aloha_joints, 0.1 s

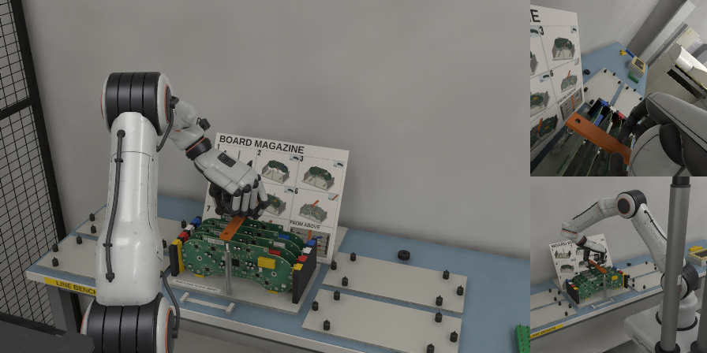R joints -21 34 86 -66 95 96, 647 71 162, -1 -5 -100, 0 -100 5, 7, tips 25 47 154, 26 86 156, 9 64 89, -14 61 80, -31 60 72. Torso joints 557. Base. Camera -508 -430 920, 83 31 -45, 35 -94 -1
[-0.364, 0.596, 1.501, -1.149, 1.654, 1.671, 0.05, 0.025, 0.047, 0.154, 0.026, 0.086, 0.156, 0.009, 0.064, 0.089, -0.014, 0.061, 0.080, -0.031, 0.060, 0.072, 0.557, 0.000, 0.000, 0.000]

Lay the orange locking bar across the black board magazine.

[-0.362, 0.602, 1.509, -1.146, 1.642, 1.704, 0.00, 0.026, 0.059, 0.149, 0.028, 0.075, 0.151, 0.009, 0.064, 0.089, -0.015, 0.062, 0.079, -0.031, 0.060, 0.072, 0.557, 0.000, 0.000, 0.000]
